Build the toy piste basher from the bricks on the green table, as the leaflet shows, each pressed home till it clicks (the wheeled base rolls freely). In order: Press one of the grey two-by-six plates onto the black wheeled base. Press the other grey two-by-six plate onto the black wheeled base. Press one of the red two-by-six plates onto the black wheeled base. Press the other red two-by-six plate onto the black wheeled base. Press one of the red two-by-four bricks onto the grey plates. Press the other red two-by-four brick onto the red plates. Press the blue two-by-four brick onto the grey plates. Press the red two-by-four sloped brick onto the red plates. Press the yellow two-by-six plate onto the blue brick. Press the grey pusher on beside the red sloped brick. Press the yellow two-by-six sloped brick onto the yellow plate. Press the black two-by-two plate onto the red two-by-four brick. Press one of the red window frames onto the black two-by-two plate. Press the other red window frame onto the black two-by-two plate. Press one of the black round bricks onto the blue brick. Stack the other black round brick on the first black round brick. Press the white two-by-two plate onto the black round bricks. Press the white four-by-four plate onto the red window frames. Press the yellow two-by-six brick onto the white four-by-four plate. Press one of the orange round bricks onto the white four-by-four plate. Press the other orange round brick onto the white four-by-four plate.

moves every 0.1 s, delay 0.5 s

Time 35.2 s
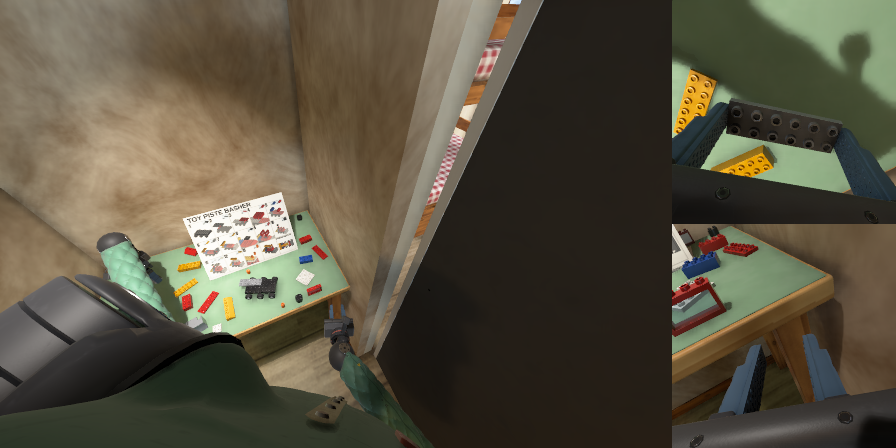C545 R501732356492533594600505506034e582687207 L300715377500600501410500543095e388671288 E525545

hold
L501503500
L500507500
L500506499
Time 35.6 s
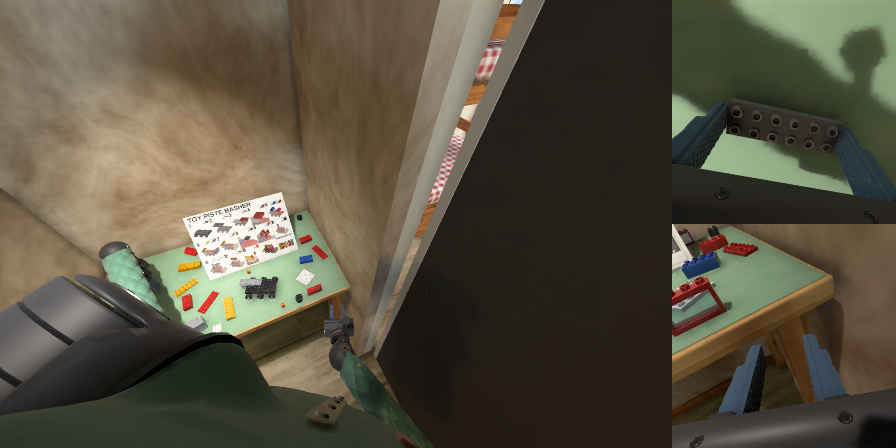C545 R501732356492533594600505506034e582687207 L295726377500600500410500543095e386670290 E525545

L500502499
L501500499
hold
hold
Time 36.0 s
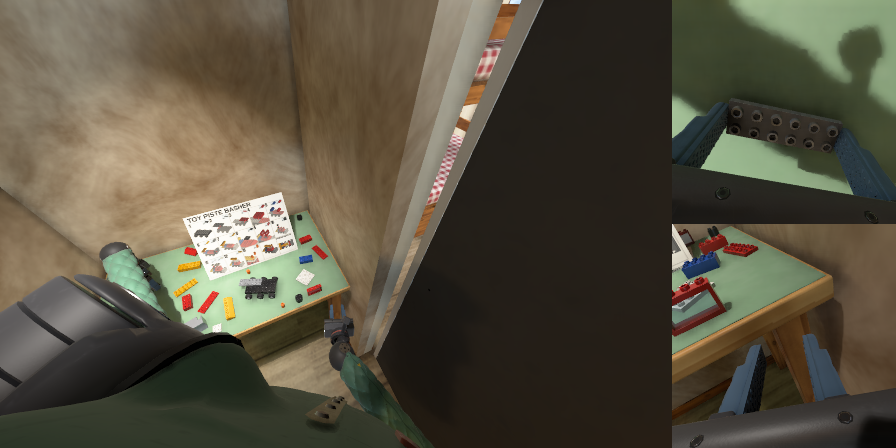C545 R501732356492533594600505506034e582687207 L294726378500600500410500543095e386670290 E525545

hold
L500498499500500500513
hold
hold
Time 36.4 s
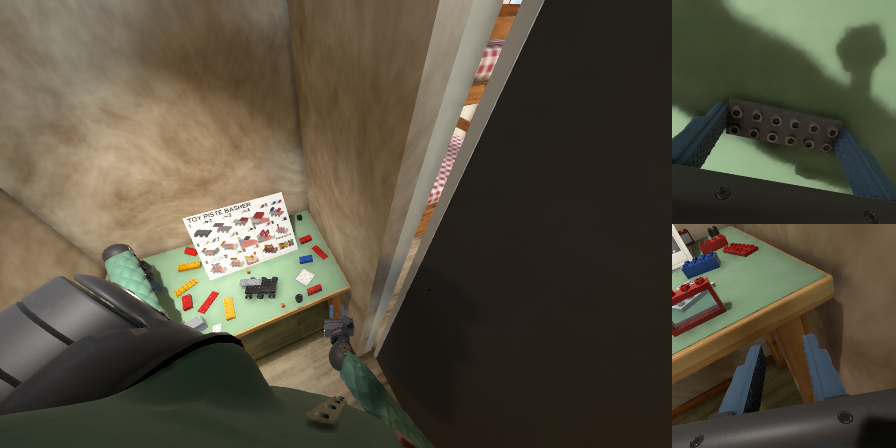C545 R501732356492533594600505506034e582687207 L295728378500600500410500543095e386670290 E525545

hold
hold
hold
L501494499
L501488499
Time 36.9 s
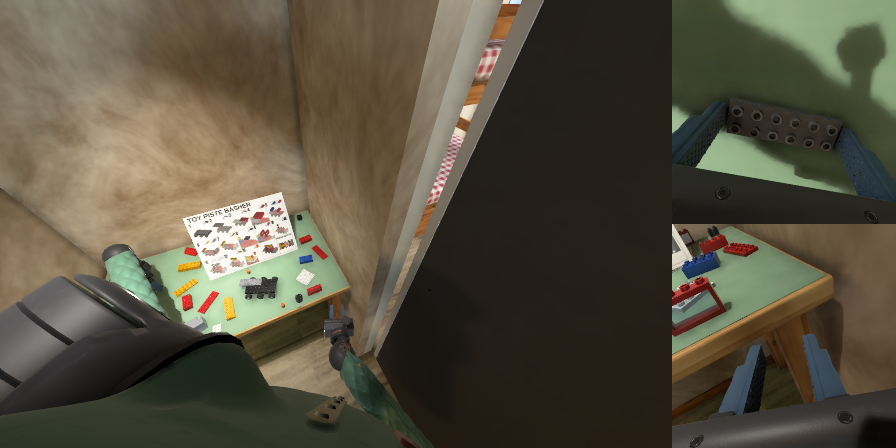C545 R501732356492533594600505506034e582687207 L294728378500600500410500543108e386670291 E525545

L501478498500502500500
L501467498500505500500
L502466498500514500500
L503475498500527500500e481493485
L503488497500536500460
L503494497500539500460
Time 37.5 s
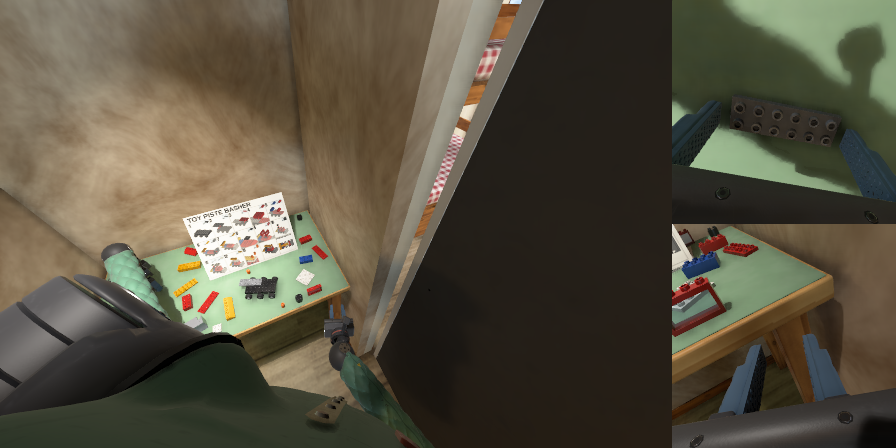C545 R501732356492533594600505506034e582687207 L295726378500600500410500543108e386670290 E525545

L504497497500540499460
L504497497500539499460
L504497498501538499460
L504498497501539500475
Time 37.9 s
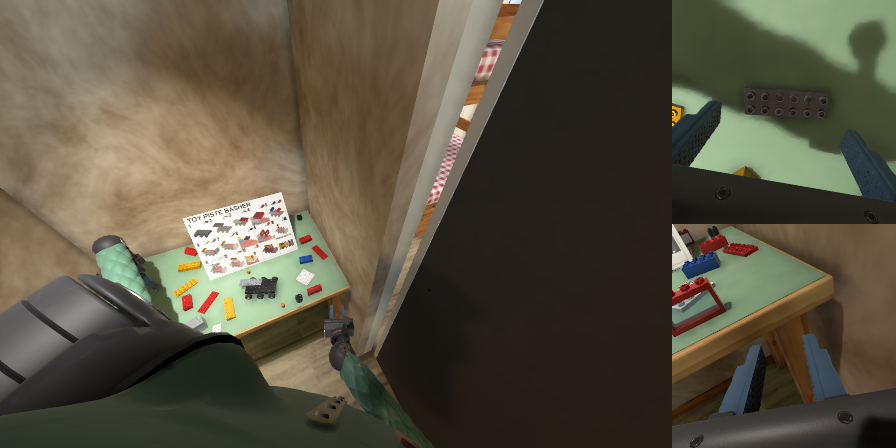C545 R501732356492533594600505506034e581687207 L295715377499600500425500566108e380668283 E525545

L504499497500538500500
L503499497500537500500
L502504498500531499500
L502512498500523499500e487490495
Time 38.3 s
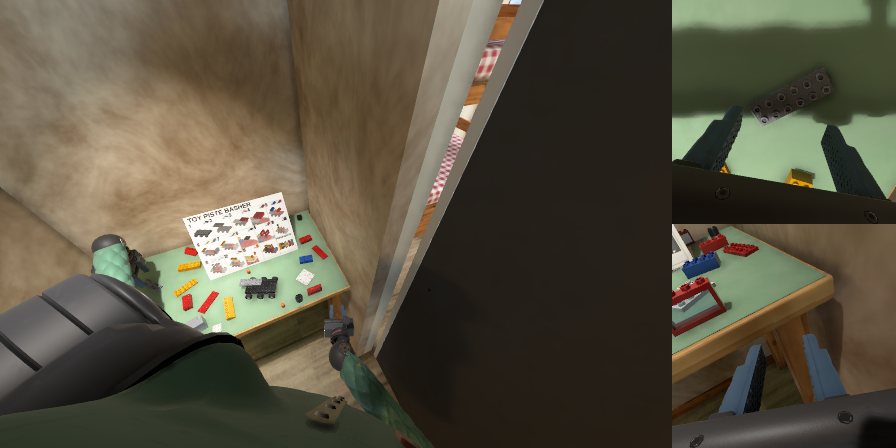C545 R501732356492533594600505506034e582687207 L297714377500600499467500594066e374665277 E525545

L501512499500514500500
L501506498
hold
hold
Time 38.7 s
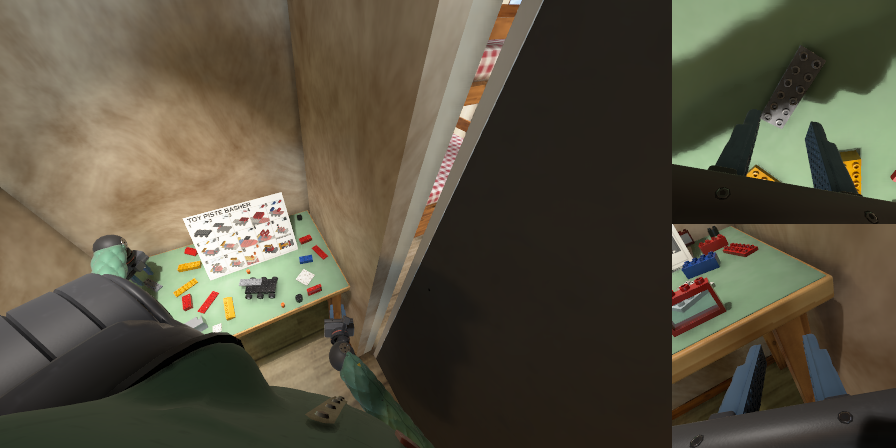C545 R501732356492533594600505506034e582687207 L298714376499600500527500596041e364660269 E525545

hold
L499510500
L498521500501499500500
L499521500
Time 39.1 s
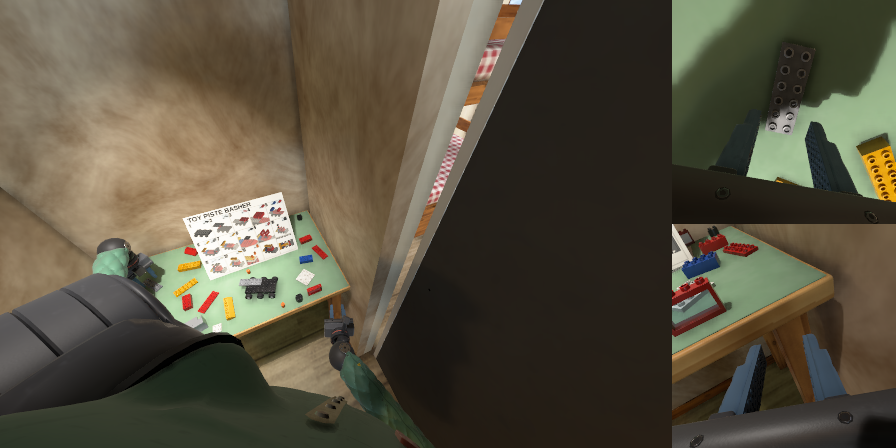C545 R501732356492533594600505506034e582687207 L298719376500600499543501590041e362658267 E525545

L500511499
L500504499
L500500499500500500460
L500498499
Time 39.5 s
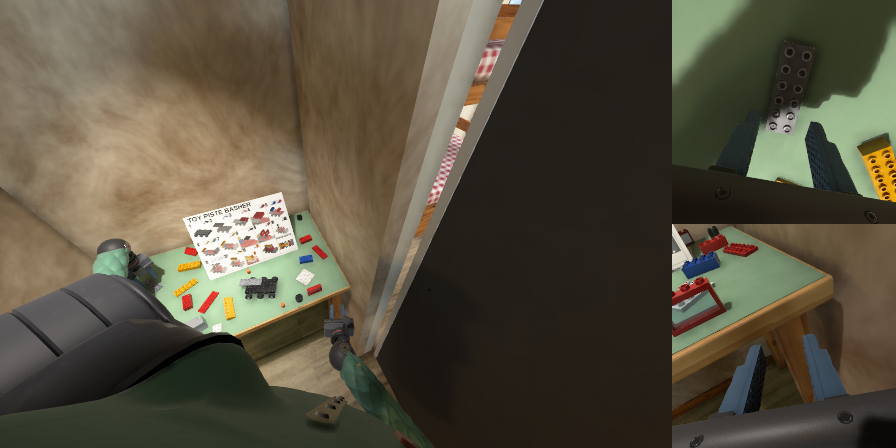C545 R501732356492533594600505506034e582687207 L298722376500600500543500590041e363659269 E525545

hold
hold
hold
hold
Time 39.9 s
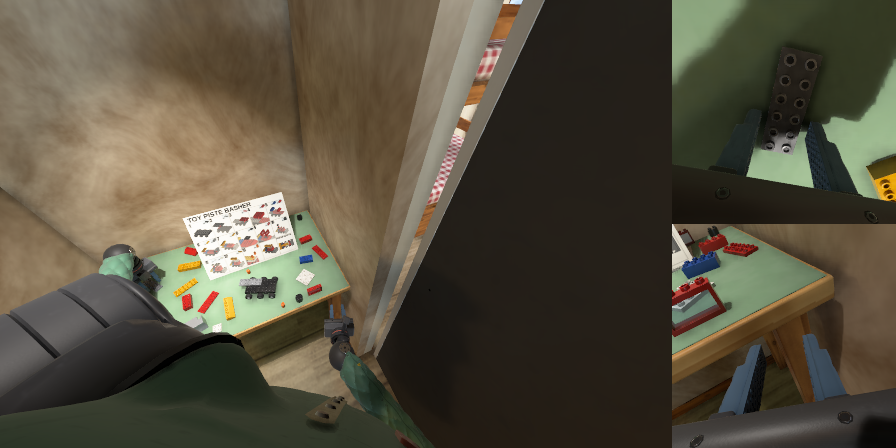C545 R501732356492533594600505506034e582687207 L298727376500600500542500591041e364659269 E525545

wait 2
L503496499
L510484497
L521472495500499500500
L538468492500498500500
L553474490500496500500
L562482489500495499500
